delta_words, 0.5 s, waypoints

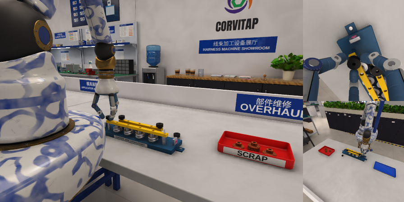R -170 216 686, 0 100 0, 100 0 6, 30, tips 0 -23 147, 19 12 146, -19 12 146. Base. Camera 1111, 0 22 98, 100 0 0

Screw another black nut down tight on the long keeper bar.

R right 0 ccw 68 open 1t500499500i501500500m499500500 B500500500
